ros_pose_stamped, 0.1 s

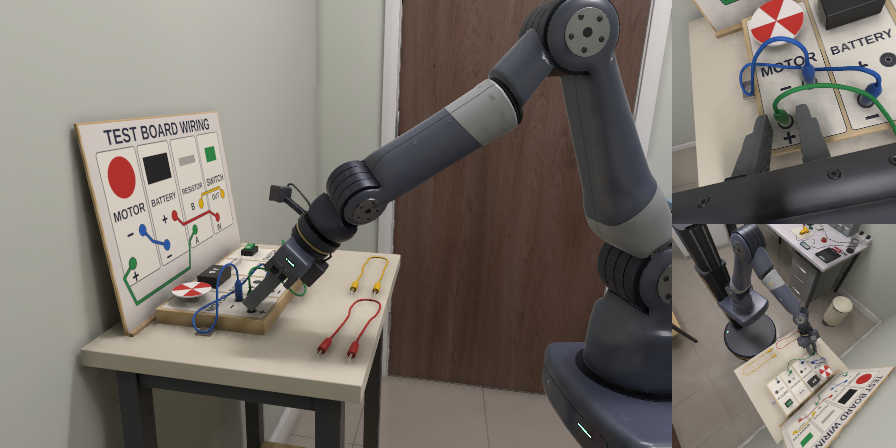R 647 -16 49, 65 -16 -74, -24 -97 0, 25. Base. Camera 552 686 349, -3 -97 -26, -100 3 1
pose: {position: {x: 0.6465, y: -0.0160, z: 0.0486}, orientation: {x: 0.926, y: -0.115, z: 0.356, w: 0.045}}
gripper: {position: 0.0255}
base: {forward: 0.0000, left: 0.0000, turn_left: 0.000}

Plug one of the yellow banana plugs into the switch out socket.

pose: {position: {x: 0.6463, y: -0.0156, z: 0.0479}, orientation: {x: 0.926, y: -0.115, z: 0.356, w: 0.045}}
base: {forward: -0.0001, left: 0.0001, turn_left: 0.000}
